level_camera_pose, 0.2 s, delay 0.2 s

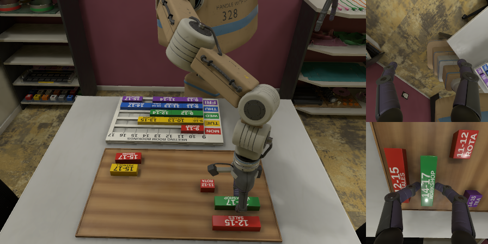R 148 630 447, 0 100 0, 3 0 100, 28, tips 0 -21 146, 0 23 147. L 543 369 1067, 0 100 0, -66 0 -75, 126, tips 0 75 146, 0 -74 147. Base. Camera 661, 0 63 78, 100 0 0
R537657362500600500503500600028t500500500i500500500 L636592517500600500434500425126t500500500i500500500 B500500500

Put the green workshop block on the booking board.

R536651363500600500502500600009t500520493i500474490
